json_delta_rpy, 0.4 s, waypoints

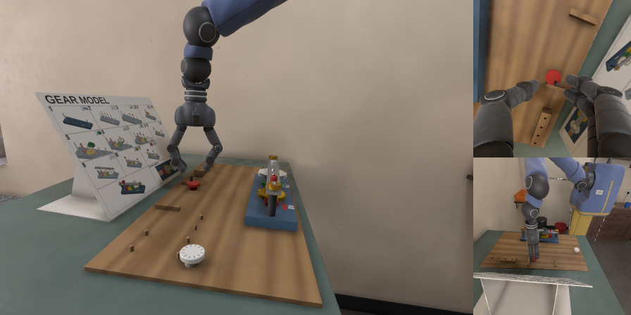R 681 -677 87, 0 0 -100, 99 17 0, 46, tips 0 -35 177, 15 34 178, -15 33 179. Base. Camera 543 -32 272, 3 -97 -24, -100 -4 6

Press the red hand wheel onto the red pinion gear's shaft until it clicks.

{"arm": {"position": {"x": 0.1, "y": -0.2, "z": -4.7}, "rotation": {"roll": 0.0, "pitch": -0.3, "yaw": 0.0}, "thumb": {"thumb_x": 0.0, "thumb_y": -0.1, "thumb_z": 0.0}, "index": {"index_x": 0.0, "index_y": 0.1, "index_z": -0.1}, "middle": {"middle_x": 0.0, "middle_y": 0.1, "middle_z": -0.1}}, "base": {"forward": 0.1, "left": 0.0, "turn_left": 0.0}}
